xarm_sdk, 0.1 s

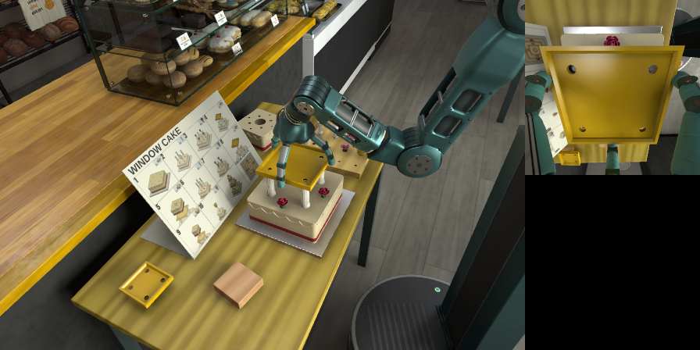R 456 -100 155, 0 0 -100, -56 83 0, 148, tips 0 -96 145, 82 47 146, -64 37 155. Base. Camera 442 666 782, 10 -75 -65, -100 -7 -7
arm.set_servo_cartesian([455.7, -99.7, 154.6, 179.9, 0.3, -145.8])
arm.set_gripper_position(850)
arm.move_thumb(0.0, -95.7, 145.4)
arm.move_index(82.0, 47.3, 145.8)
arm.move_middle(-64.3, 37.1, 154.5)
base.move(0.0, 0.0, 0.0)

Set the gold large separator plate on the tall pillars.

arm.set_servo_cartesian([454.8, -99.4, 147.5, 180.0, 0.3, -145.8])
arm.set_gripper_position(833)
arm.move_thumb(3.0, -72.7, 153.4)
arm.move_index(52.0, 22.3, 155.8)
arm.move_middle(-45.3, 27.1, 157.5)
